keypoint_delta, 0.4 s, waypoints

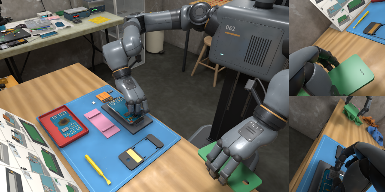R -29 508 566, 1 100 -2, 53 -2 -85, 4, tips 17 31 108, 25 59 109, 6 45 63, -13 42 57. L 199 444 310, 1 100 0, 89 -1 46, 67, tips 17 -6 124, 28 -90 125, 6 -90 125, -16 -90 121. Camera 1355, 0 61 79, 100 1 0

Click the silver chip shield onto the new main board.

R481507518503500497498501505t501509496i499491495m500500500r500499501 L500500500486500492514500507t500487500i501507501m499504500r498502500
